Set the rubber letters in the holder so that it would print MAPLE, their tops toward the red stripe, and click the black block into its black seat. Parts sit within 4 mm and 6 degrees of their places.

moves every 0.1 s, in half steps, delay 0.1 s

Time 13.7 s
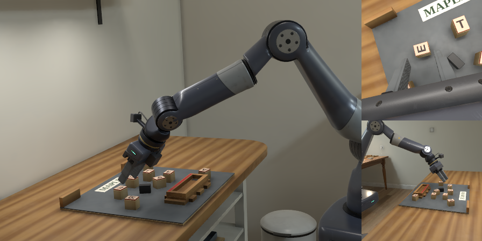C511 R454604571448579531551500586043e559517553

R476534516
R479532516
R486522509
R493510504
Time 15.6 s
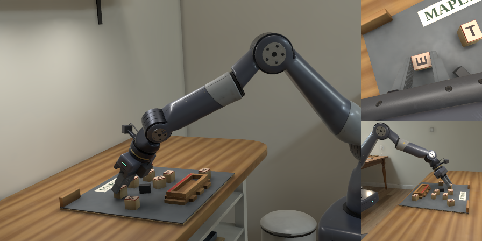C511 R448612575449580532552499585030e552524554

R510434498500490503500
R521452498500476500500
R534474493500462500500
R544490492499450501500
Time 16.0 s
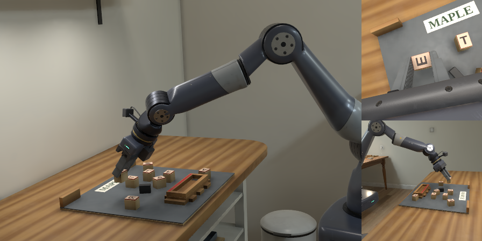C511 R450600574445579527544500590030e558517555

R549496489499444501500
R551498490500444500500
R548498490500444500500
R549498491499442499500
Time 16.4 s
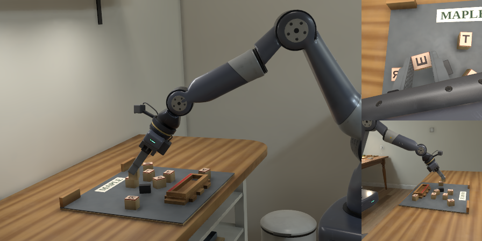C511 R459599572439579504506500600030e568510560

R552498488500440500500
R556498487499434501500
R560496485499430501500
R563496485499428501500
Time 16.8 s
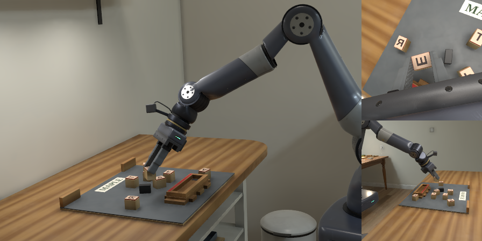C511 R471599570444579477462500592030e573508565

R565496487499426501500
R563498488500430500500
R553502490500442500500
R538504492499458499500
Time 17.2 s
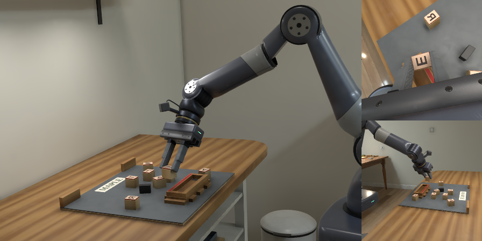C511 R484599567463579451420500560030e574508570

R523510496499474499500
R511518500500490500500
R504516501
R503510500
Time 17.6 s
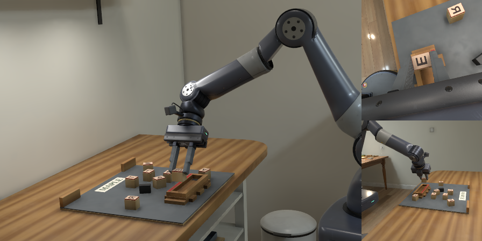C511 R490601565475579444409500541030e571510572

hold
hold
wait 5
R500498500
hold
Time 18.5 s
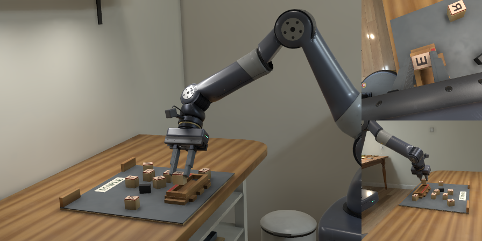C511 R490603565475579444409500542030e571510572

hold
hold
R503500500501498499500
R503502500504498498500
R503506500
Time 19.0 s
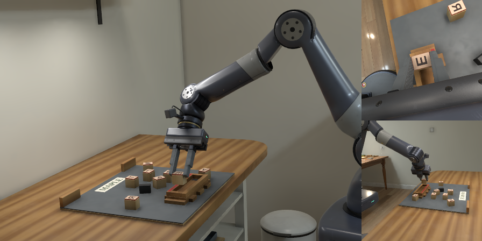C511 R489603565475579444409501541030e570511572

R504512501503500500500
R504520501
R503522500
R500520500
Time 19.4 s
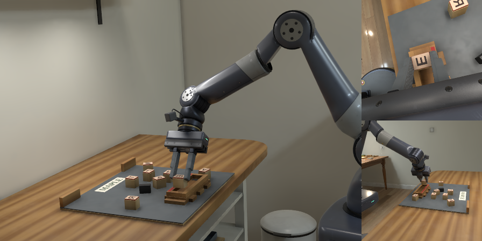C511 R490606565476581446409500541030e570511572

R500514500
R500508497
R500502494
hold
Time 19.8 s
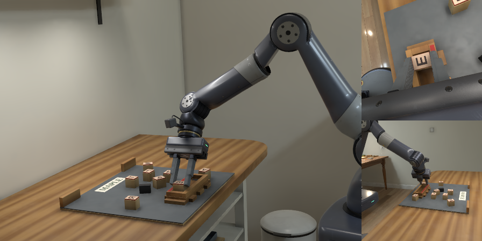C511 R490610565476581446409500541030e568512572

R500498497
hold
hold
R503498500
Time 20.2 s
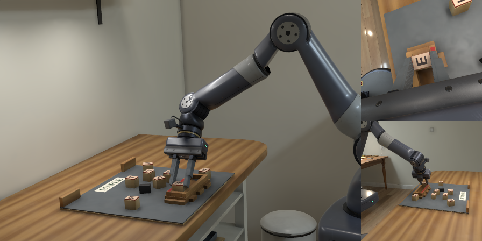C511 R489610564476581446409500541030e568513572

hold
R503498500500498500512
hold
R501498501500500500500
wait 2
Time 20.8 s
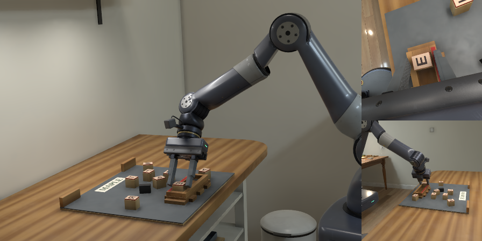C511 R489610564476581446408500540042e568513572

R501490499
R503478500
R500462503500504500500
R497456509500510500500
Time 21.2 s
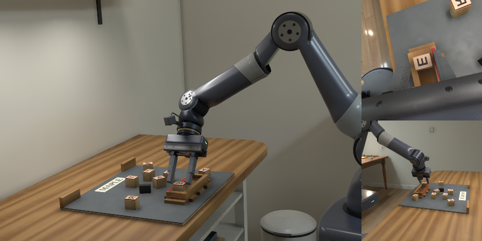C511 R489607564476581446409500541042e569512572

R491468524500526500500
R484488540500542500500
R478496553500558500500
R472498562500568500500
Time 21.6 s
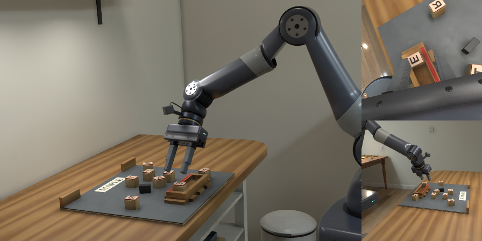C511 R486601571464581453421500562042e573509571

R470498567500572500500
R472500567500572500500
R472500567501572501500
R472500567501572501500
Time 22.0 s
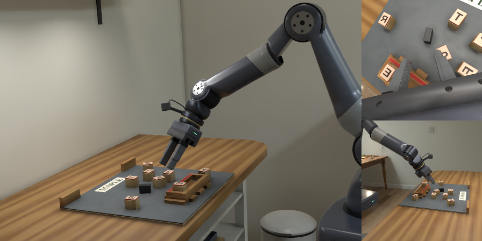C511 R480601586444580479465501594042e577507571

R477498563501568499500
R478498559501564499500
R479500554501560501500
R480504553501558501500
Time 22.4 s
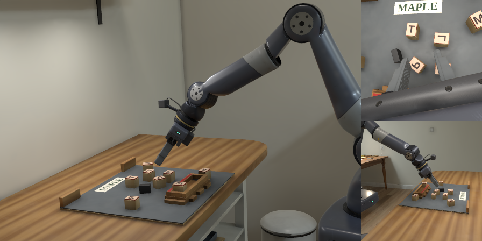C511 R474601599441581509515500599042e576507570

R484506546501548501500
R491508530501532501500
R498510514500518500500
hold
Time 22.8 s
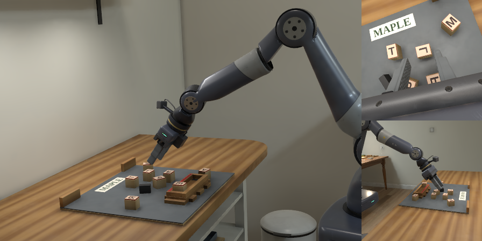C511 R471603607446580527544500590042e571510569

hold
R504500501
hold
hold
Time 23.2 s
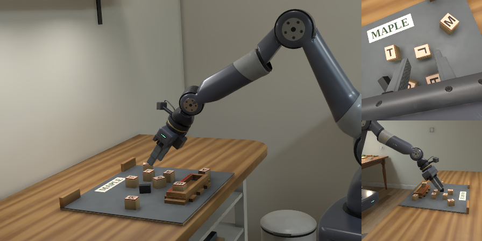C511 R471604608446580527545500589042e570510569

hold
R499502501
R494506503
R486518506
R480530509
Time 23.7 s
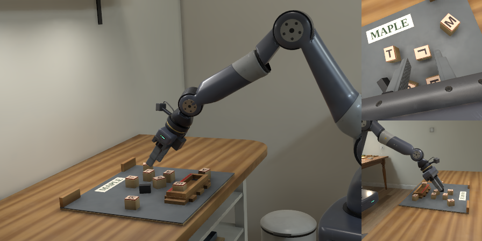C511 R470605608446580527545500589042e569511570

R478534512
R479532513
R486522509
R493512504
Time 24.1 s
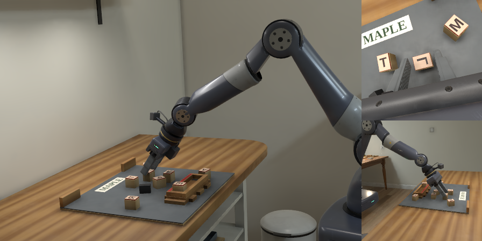C511 R465612611447580527545500589042e563516572

hold
hold
hold
R503498500499500501477
hold
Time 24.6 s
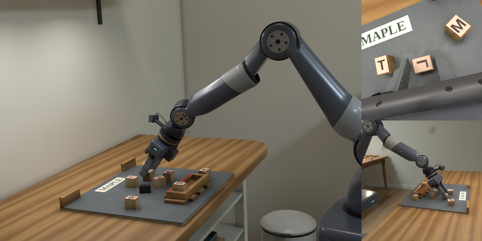C511 R464613611446580527545500589042e561518573

hold
hold
hold
hold
R503492500
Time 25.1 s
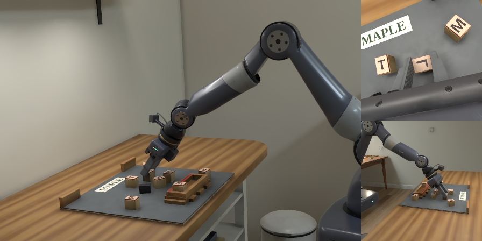C511 R464613611446580527545501589031e561517573

R501482499
R501462499
R503440500500502500500
R510438493500510500500
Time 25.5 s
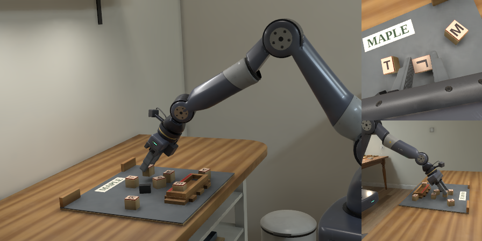C511 R464607611446580527545501589031e563516572

R518456481500524500500
R527476468501538499500
R535490459501550499500
R542496452500560500500
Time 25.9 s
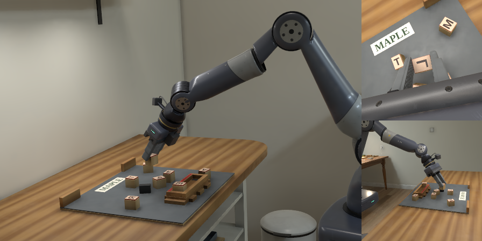C511 R468599606454580538563500577031e567512567

R546498448500568500500
R552500445501572499500
R553500440500574500500
R552498439500576500500
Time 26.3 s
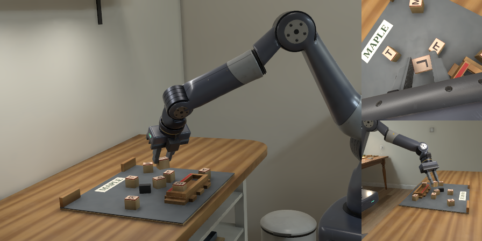C511 R478599594478580556593500536031e566511557

R552498439500576500500
R550500440500572500500
R548500443500566500500
R539504452499554499500
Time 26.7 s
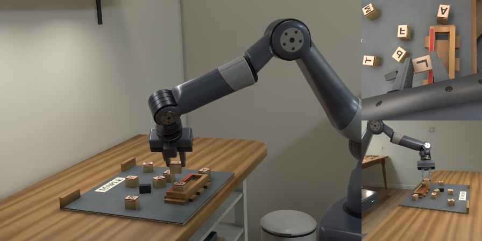C511 R489599580510579560598501482031e560516550

R526510469499536499500
R514516485499518499500
R507520496500508500500
R504518498
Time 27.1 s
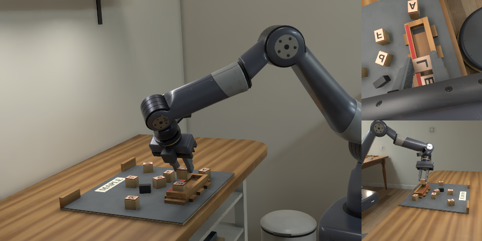C511 R494602574525580555591500459031e556519548

R503510500
R501502501
hold
hold
hold
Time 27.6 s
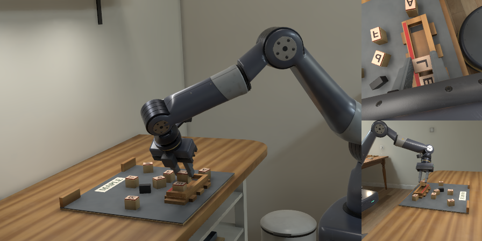C511 R494604574525579556591500459031e555520548

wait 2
R501498499497500500500
R500500497
R500504497496500502500
R498510496
R499514499
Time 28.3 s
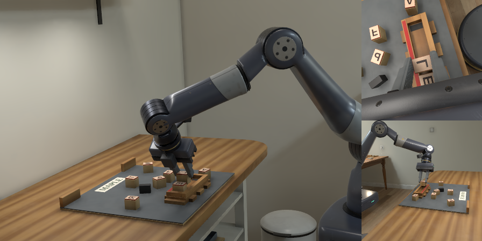C511 R493605573524581554591500459031e555520548

R500518500
R503516500
R503514500
R501510499
